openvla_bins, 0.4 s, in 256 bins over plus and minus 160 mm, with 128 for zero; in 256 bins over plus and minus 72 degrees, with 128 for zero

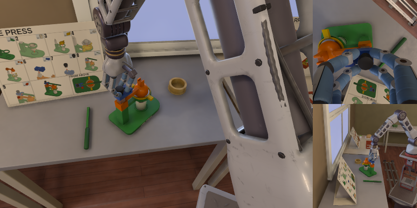R -131 -56 691, -6 65 76, -70 52 -49, 17, tips 18 -17 147, 18 17 146, -18 16 146, -18 -16 147. Base. Camera 1565, 6 -64 -76

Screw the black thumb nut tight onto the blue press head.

128 128 127 134 73 64 26 128 131 128 128 126 128 128 126 128 128 131 128 128 128 128
